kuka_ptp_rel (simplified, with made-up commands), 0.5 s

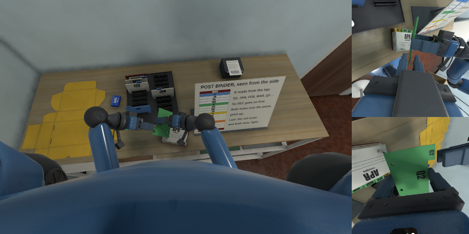R joints -24 -15 119 36 -69 24, 372 51 152, 26 72 -64, -8 68 73, 89. L joints 13 -17 133 46 -110 -7, 334 118 201, 12 -67 -73, -28 -73 62, 20. Torso joints 753. Base. Head 0 66. Camera 89 0 855, 41 0 -91, 0 -100 0

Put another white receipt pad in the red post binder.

R: PTP_REL {A1 -4.53, A2 4.53, A3 -1.42, A4 -16.26, A5 -11.09, A6 41.60}
R: GRIP(78.9)
L: PTP_REL {A1 -5.45, A2 20.62, A3 -17.70, A4 -12.49, A5 -3.21, A6 -17.74}
L: GRIP(12.6)
